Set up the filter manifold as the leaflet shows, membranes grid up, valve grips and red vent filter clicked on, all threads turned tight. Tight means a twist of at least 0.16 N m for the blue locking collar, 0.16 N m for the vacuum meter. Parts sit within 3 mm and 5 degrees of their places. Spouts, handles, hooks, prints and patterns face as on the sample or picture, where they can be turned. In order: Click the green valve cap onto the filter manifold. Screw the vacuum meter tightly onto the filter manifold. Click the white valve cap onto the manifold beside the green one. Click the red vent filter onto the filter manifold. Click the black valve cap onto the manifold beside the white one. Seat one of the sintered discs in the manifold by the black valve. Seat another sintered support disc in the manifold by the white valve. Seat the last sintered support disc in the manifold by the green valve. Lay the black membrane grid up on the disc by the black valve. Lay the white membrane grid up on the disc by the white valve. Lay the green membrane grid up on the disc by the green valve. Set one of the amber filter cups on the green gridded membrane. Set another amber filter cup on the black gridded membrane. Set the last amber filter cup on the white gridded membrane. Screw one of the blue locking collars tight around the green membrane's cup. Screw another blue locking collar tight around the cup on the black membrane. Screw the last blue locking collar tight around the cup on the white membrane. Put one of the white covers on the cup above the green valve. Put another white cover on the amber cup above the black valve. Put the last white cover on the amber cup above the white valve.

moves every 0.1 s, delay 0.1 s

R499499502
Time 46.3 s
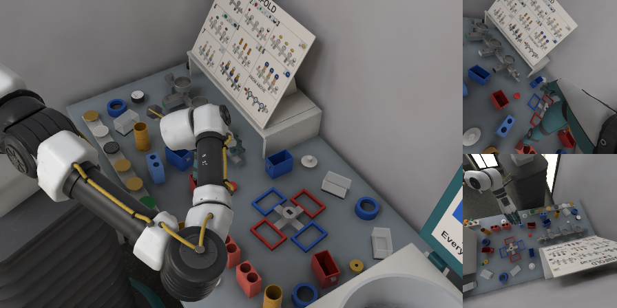C548 R491738460500600500564500577096t515488623i521606624m504606625r487607622l472604602e486688363

hold
Ri501500500r500489501l500498501
Ri502500500m501500500r500458494l502476507
Ri502500500m502500500r502437467l506446496
Rm502500500r503449447l507439468
Rr502476456l505461455
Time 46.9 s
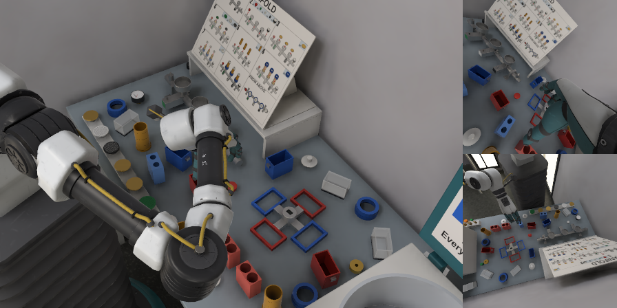C548 R491738460500600500564500577096t515488623i523605624m505606625r488563614l474577609e486688363

Rr501496479l501489465
Rl500501483
Rr500500498
Rr500501496l501500497
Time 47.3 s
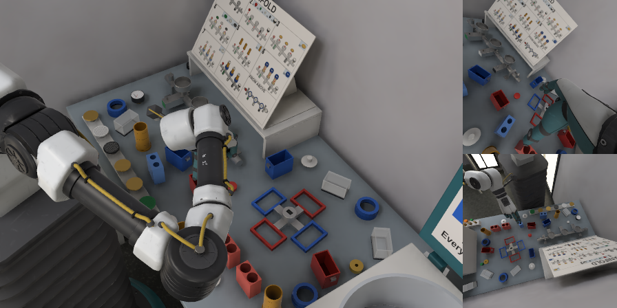C548 R491738460500600500564500577096t515488623i523606624m506606625r490539570l478539563e486688363

R498499502500501501500
R496500502500501503500r500500498
R494501502501502505500r500500499
R492501501501503508500
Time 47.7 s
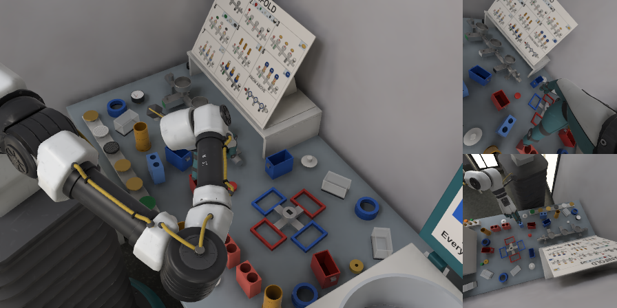C548 R491738460498600500565501576096t515488623i523606624m506606625r490540567l479539560e486688363

R491502501501505510500
R489502502501506512500
R487501503502507514500
R486500503502508516500
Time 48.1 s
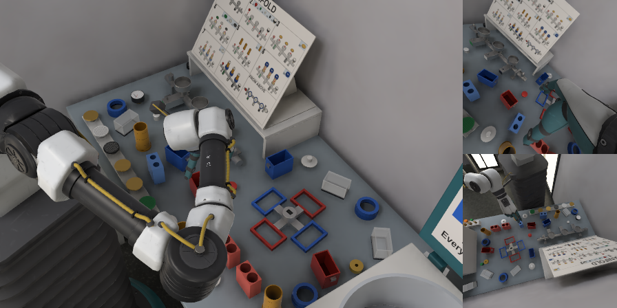C548 R487739460485599502569509572096t515488623i523606624m506606625r490540566l479539560e485688362

R486500503502510519500
R485498504502511520500
R486496505503513522500
R486494506503515524500
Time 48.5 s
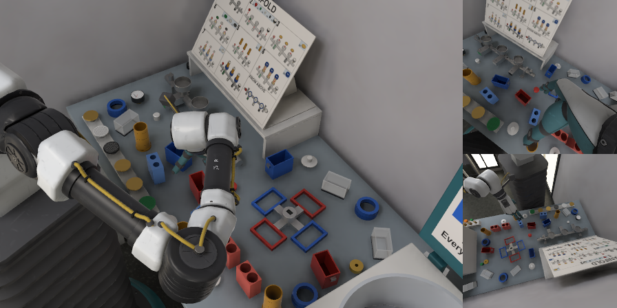C548 R480739461461591509574525563096t515488623i523606624m506606625r490540566l479539560e485687362

R488492507502517525500
R490490509502518526500
R494488510502519528500
R498486511501521529500
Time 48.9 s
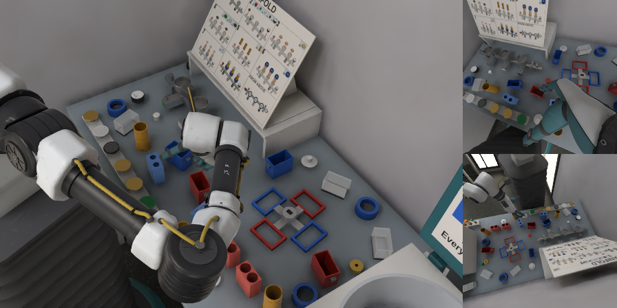C548 R474735464435572525573550546096t515488623i523606624m506606625r490540566l479539560e485684361

R502484513501523530500
R507482514501525531500
R514480516501528532500
R521478519502531534500e499500498
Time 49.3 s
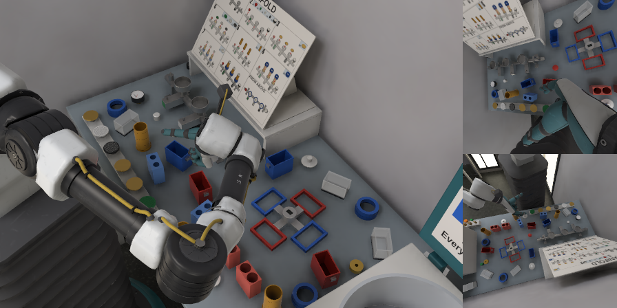C548 R475728469423540550557578526096t515488623i523606624m506606625r490540566l479539560e485682360

R528476523504535537500e496505497
R536474524506539539500e497506498
R543474524507542541500e495508498
R547475520508543541500e495510497
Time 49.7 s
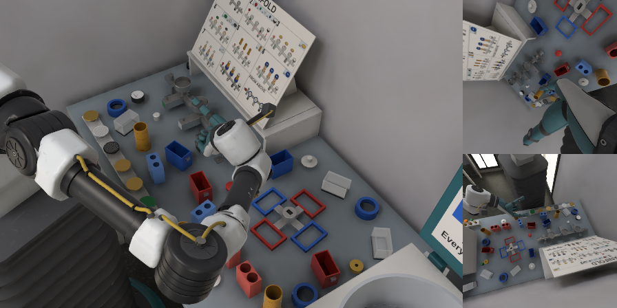C548 R487717478448500585518598511096t515488623i523606624m506606625r490540566l479539560e485682359

R548480513509542541500e495513497
R549484506510541542500e495513497
R549492499511540543500e494513497
R549499493511539543500e494514497
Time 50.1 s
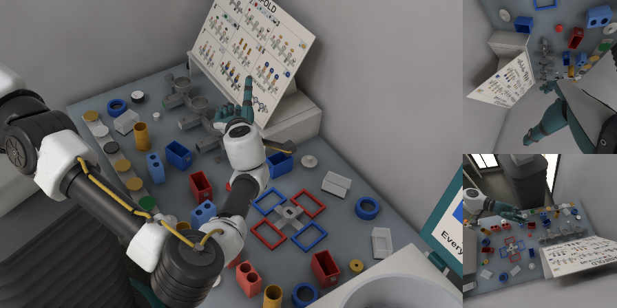C548 R511707484514476596469591527096t515488623i523606624m506606625r490540566l479539560e483685359

R548506487512538543500e494514498
R547511481513537543500e494513498
R545518475514538543500e494513498
R543519471515538541500e494512499
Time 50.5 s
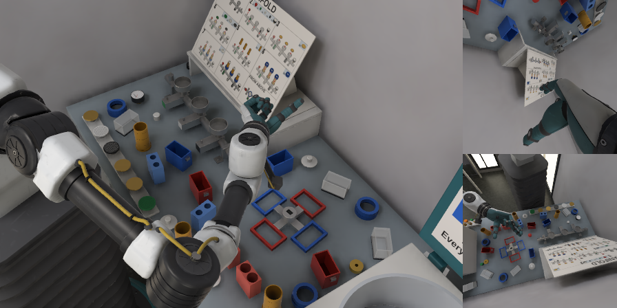C548 R534710477573491568447555564096t515488623i523606624m506606625r490540566l479539560e481689358

R540522469516537540500
R537524467517536539500
R533526465518537537500
R528526466518536534500
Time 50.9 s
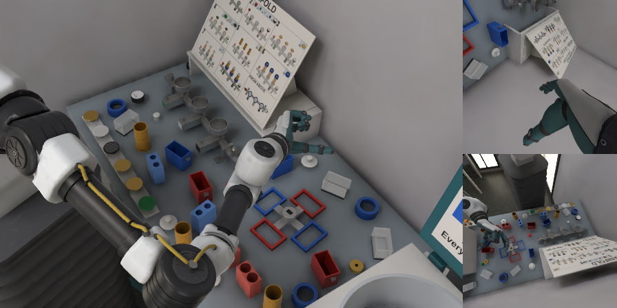C548 R552722462592532524472510595096t515488623i523606624m506606625r490540566l479539560e480694358

R523527467518535533500
R517526469517533531500
R512526471517532529500
R507524475516531526500
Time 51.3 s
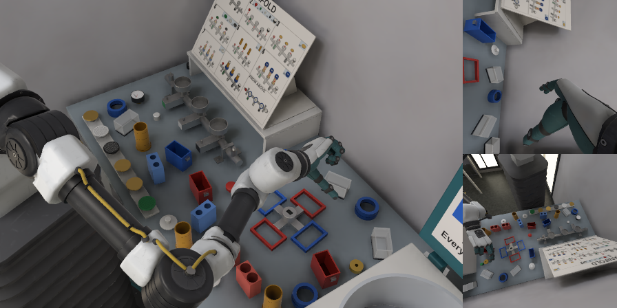C548 R562735446571571495524483596096t515488623i523606624m506606625r490540566l479539560e479698359

R503523479514528523500
R499522482512526522500
R497519484511524520500
R495517487510522518500
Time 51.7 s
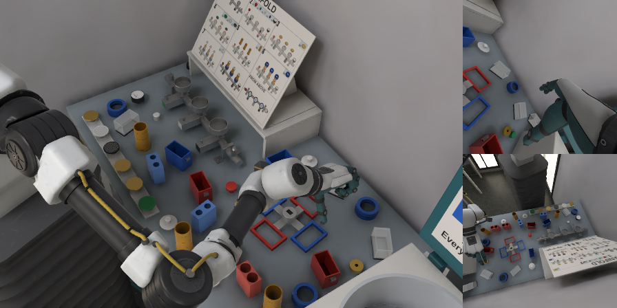C548 R562747436538592490566481572096t515488623i523606624m506606625r490540566l479539560e478701360

R495514489508519515500
R494513491507517514500
R494510494505514512500
R495507496504511509500
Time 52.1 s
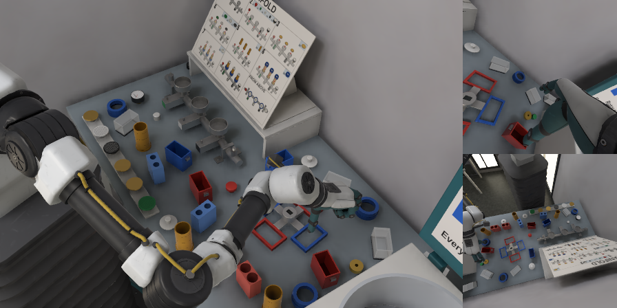C548 R560754431512599495588492548096t515488623i523606624m506606625r490540566l479539560e478703361

R496505497503509507500
R497504498502506505500
R497501499
R498499500
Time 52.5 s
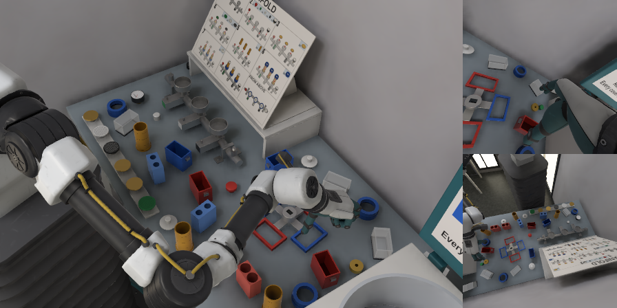C548 R558757430501600500594500535096t515488623i523606624m506606625r490540566l479539560e478705363

R499498500500500500500
hold
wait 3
R498498501
R498497502
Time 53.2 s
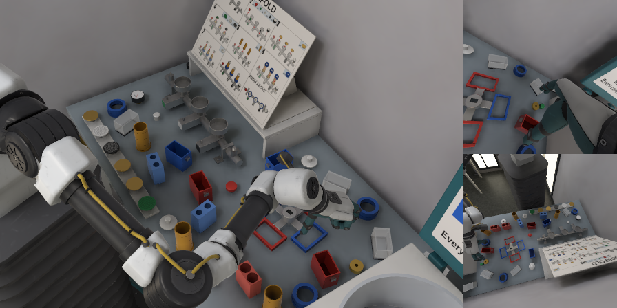C548 R558757429500600500594500534096t515488623i523606624m506606625r490540566l479539560e478704362

hold
hold
hold
R503502498499499499500t500511501i500485501m500488500
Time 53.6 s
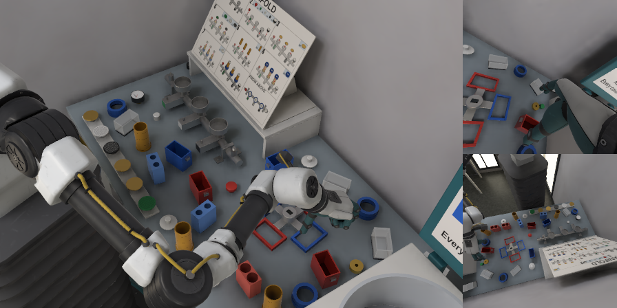C548 R557757430500600500594500535096t515488623i523606624m506606625r490540566l479539560e478704362

R509506496498497498500
R517511493496493496500t500513501i501487500m500488500
R524516490494491494500t500512500i501489500m500488500
R529520488493489492500t500512500i500488500m500488500
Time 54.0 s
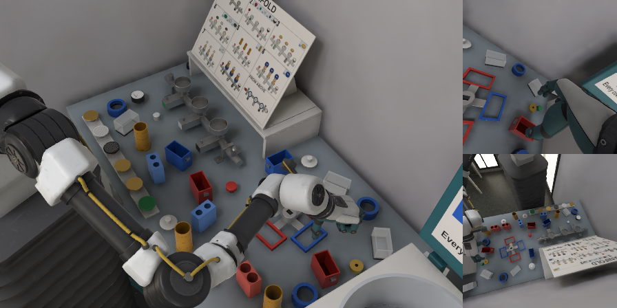C548 R563761427504600496591498541075t515501624i524589625m506593625r490540566l479539560e477709365

R531523487493488491500t500512500i500488500m500488500
R530523486494488490500t500511500i500488500m500488500
R530525486494488490500t500511500i500495500m500488500
R527525487494488491500t500509500i500495500m500495500
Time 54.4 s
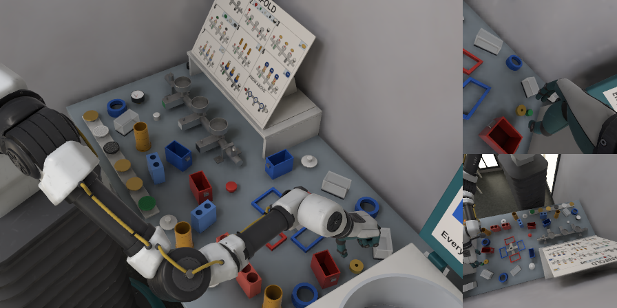C548 R576771421517598489583492556045t515515625i524574626m506577625r490540566l479539560e477718375

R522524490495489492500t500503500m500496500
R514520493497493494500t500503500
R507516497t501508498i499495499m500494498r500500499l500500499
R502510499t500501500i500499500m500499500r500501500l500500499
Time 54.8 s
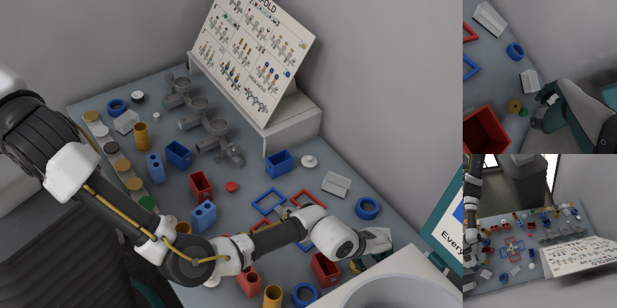C548 R585781417527595486574489566034t515522624i524571625m506572625r490540566l479539560e479722385

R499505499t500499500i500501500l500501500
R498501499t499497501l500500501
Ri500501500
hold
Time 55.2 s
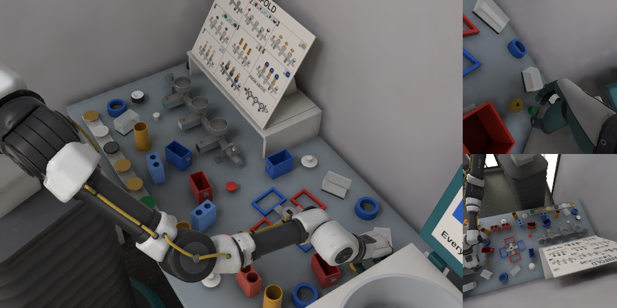C548 R586784417528595486574488566033t515523624i524571625m506571625r490541566l479539560e479723389

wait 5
R499498500498499499500t500490500i500510500m500511500
R500499499496498497500
R500500499494497496500m500508500
R500501499493497496500i500503500
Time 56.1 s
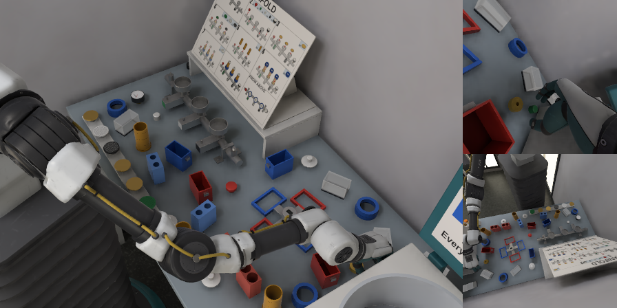C548 R586784417530594484573489568048t515516625i524578625m506579626r490541566l479539560e479723389

R501501499493497496500
R502502498494497496500
R502502498494498496500
R502502499495498497500
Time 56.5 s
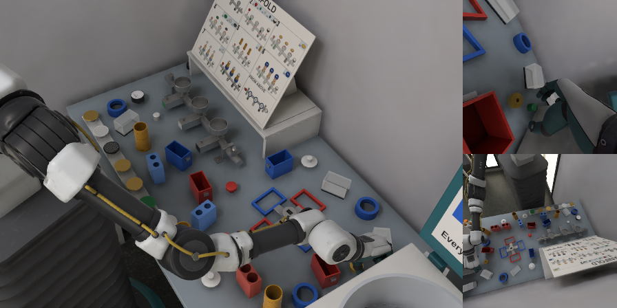C548 R588785415536590476569492572053t515513625i524581625m506581626r490541566l479539560e478724391

R501503499496498498500
R501503499496499498500
R500503499497499498500
R500503499498499499500
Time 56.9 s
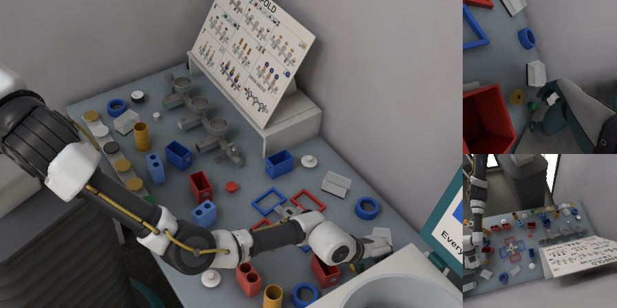C548 R589787415539587471567494574053t515513625i524581625m506581626r490541566l479539560e479725395

R500503499498499499500
R500503500498499500500
R499503500
R499503500499500501500
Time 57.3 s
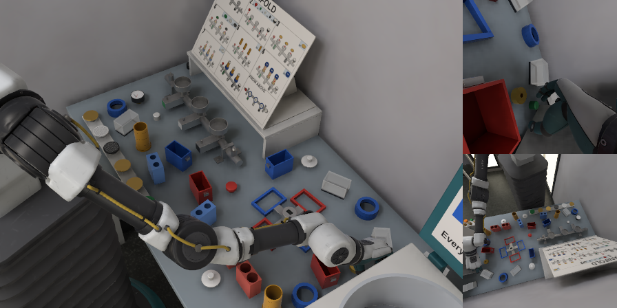C548 R590790414541586469566496575053t515513625i524581625m506581626r490541566l479539560e479725398

R499503500
R499502500499500501500
R499502500
R499501500
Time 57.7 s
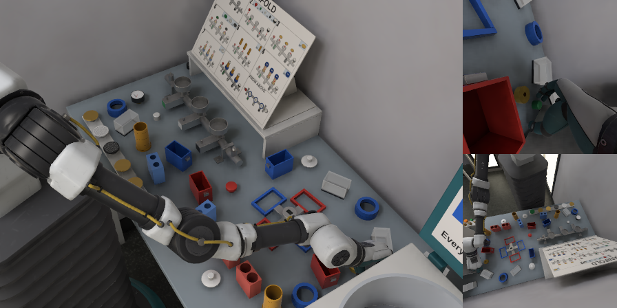C548 R590792414539586468566497575053t515513625i524581625m506581626r490541566l479539560e481724401

R498500500
R498499500
hold
hold
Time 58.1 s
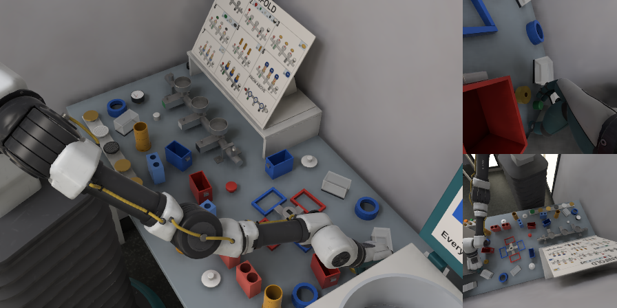C548 R591793414539586468566498575053t515513625i524581625m506581626r490541566l479539560e482723403

Rt500506500i500495500m500495500
R498498500
R497497500499500501500m500495500
Rt500505500i500495500m500495500
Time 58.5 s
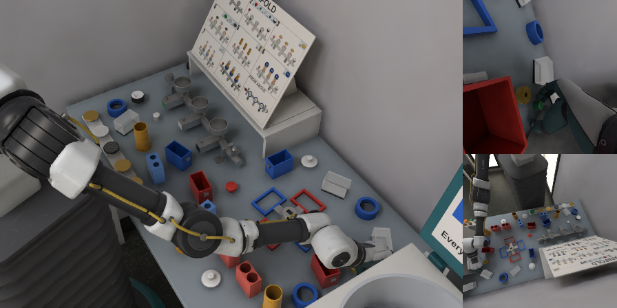C548 R591793414539586468566498575045t515517625i523578625m506577626r490541566l479539560e482723403

R498498499i501495500m500495500
Rt500504500i501495500m500495500
Rt500504500i500495500m500495500
R497498500t500505500i500495500m500495500
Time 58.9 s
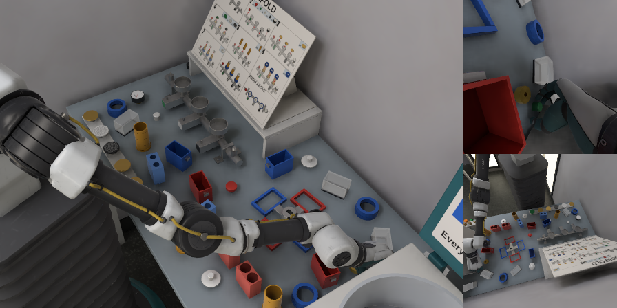C548 R591793414539586468566498575035t515522625i524573625m506571626r490541566l479539560e482723403

Rt500505500i500495500m500494500
Rt500505500i500495500m500494500
Rt500505500i500494500m500494500
Rt500505500i500494500m500494500
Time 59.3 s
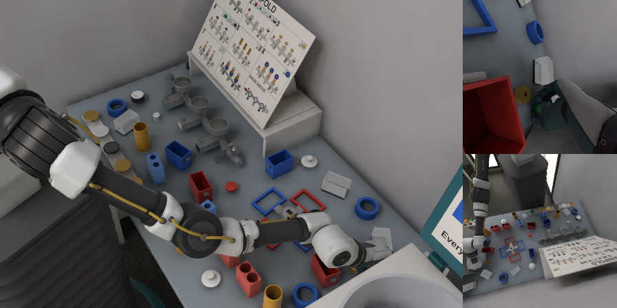C548 R591793414539586468566499575023t515527625i523568626m506564626r490541566l479539560e482723403

Rt500505500i500494500m500494500
Rt500500499i500494499m500499499
Ri500494500
Rt500500499i500495500
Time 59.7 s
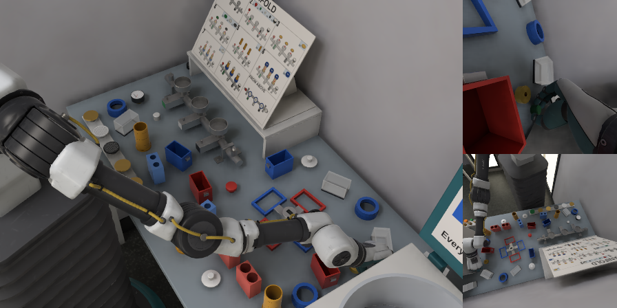C548 R591793414539586468566499575018t515529625i523561625m506562626r490541566l479539560e482723403

Rt500502500i500501500m500499500
Rt501509499i500499499m500496499r500500499l500500499
R498498500t501516496i499496498m500493497r500500497l501500497
R498496500t501518494i499492497m500491496
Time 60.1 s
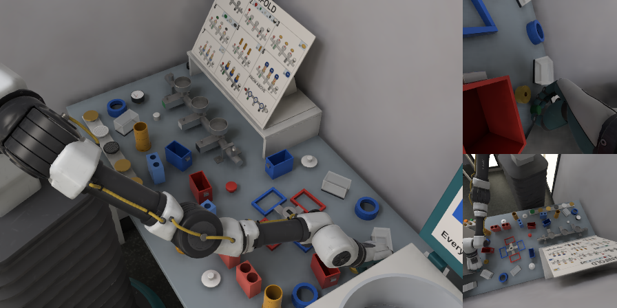C548 R591793414539586468566499575016t515530625i523560625m506561626r490541566l478539560e482723403

R497495501r500500497l501501497
R498494501t500511497i499493498m500492497r500500497l501500497
R498494501i499494498
Rr500500497l500500498
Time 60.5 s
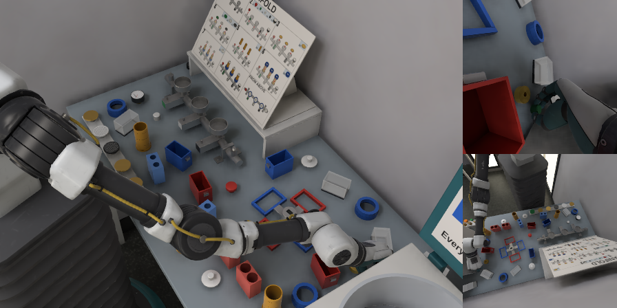C548 R590792414539586468566499575015t516530624i524559625m507561625r490541562l479539556e482724402

Rr500500497l500500498
hold
Rt501513497m499493498r500501497l500501498
R498496500
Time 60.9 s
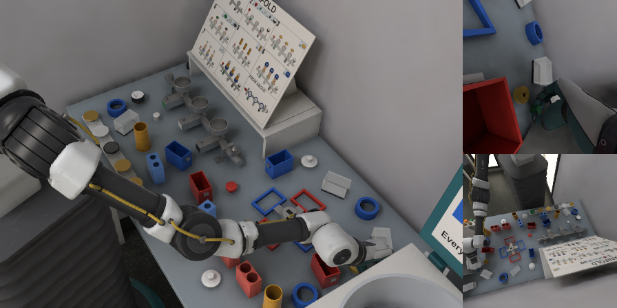C548 R590791414539586468566499575015t515530624i524559625m507561625r490540559l479539553e481724402

R497494500
R497490501
R497483502t500513496r499501499l500501499
R495476505
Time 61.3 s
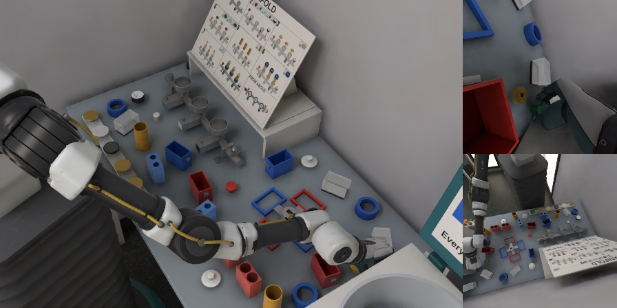C548 R590789414539586468566499575015t516530625i524559625m506560626r490541557l479540552e481724400

R488469515500497500500
R481465525500494500500
R476467533501492500500m500493496r500501499
R474471538501492500500t500515495i499494498m500492496
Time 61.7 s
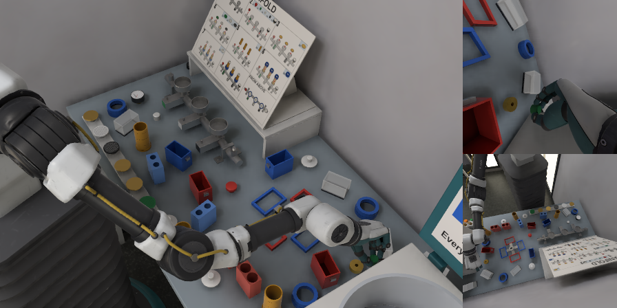C548 R585777422541586470562499579015t516530624i524559625m506560626r490542556l478541551e478725391

R473475541500492500500t500517495i499493498m500491496
R473477542500492500500t501518494
R472478542500491500500
R472477542500491500500t500515496i499494498m499492497
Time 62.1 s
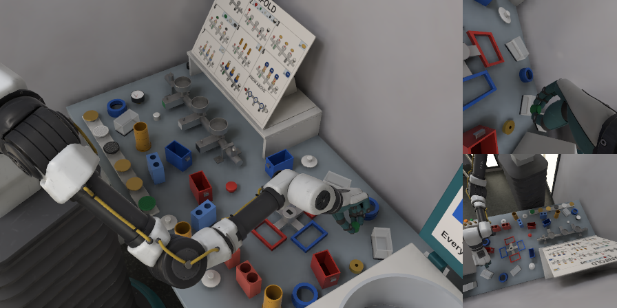C548 R575767439544586475552498585014t516531624i524559625m506561626r490543556l478541551e474727388

R472477542500492501500t500512497i499495498m499493497
R473477542500492501500
R473478542500491500500m500493497
R473478541500491500500
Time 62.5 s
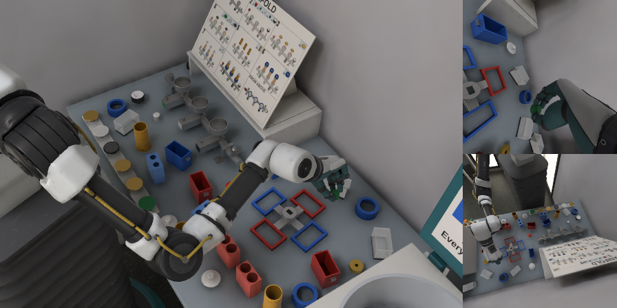C548 R564758456547586480541499591014t516530624i524559625m506560626r490543556l478541551e472731394

R474479539500492500500
R477481535500493500500
R482485527501495500500
R487489518501497501500
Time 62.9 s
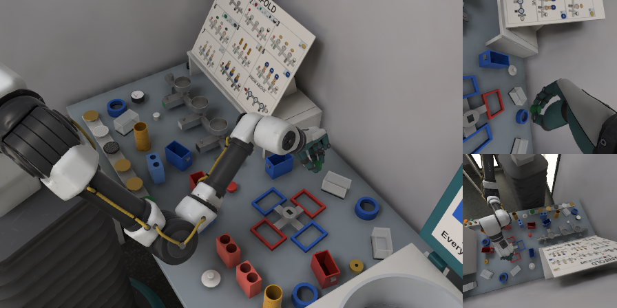C548 R554751472549586486531498595015t516530624i524559625m506560626r490543556l478541551e469736406

R493494509500498501500
hold
hold
hold
hold
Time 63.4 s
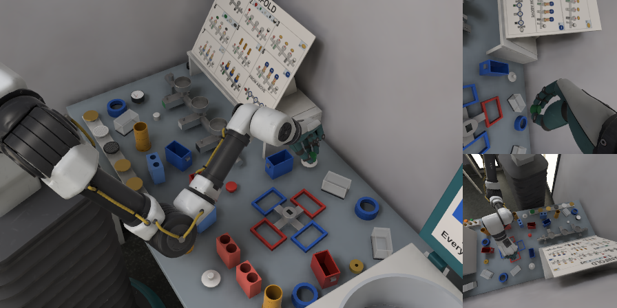C548 R552749476548587487528498596015t516530624i524559625m506560626r490543556l478541551e468736411

hold
B499503503
B497511511
B493522523
B489533535
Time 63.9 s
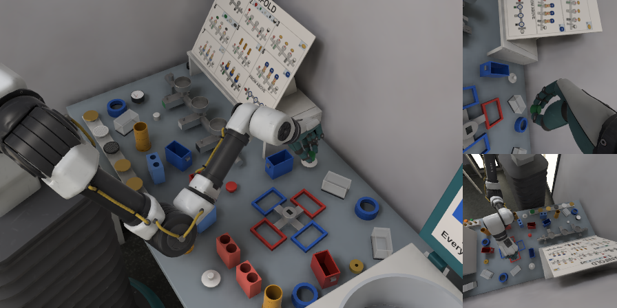C548 R550750478548587488527498596015t516530624i524559625m506560626r490543556l478541551e466736413

B486542545
B484548552
B483551555
B482552556
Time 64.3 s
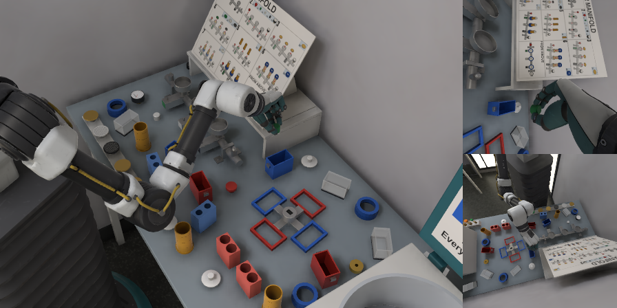C548 R526749505550587494515498599015t516530624i524559625m506560626r490543556l478541551e452737430

B483549553
B485543548
R501499498 B488536539
B491527529
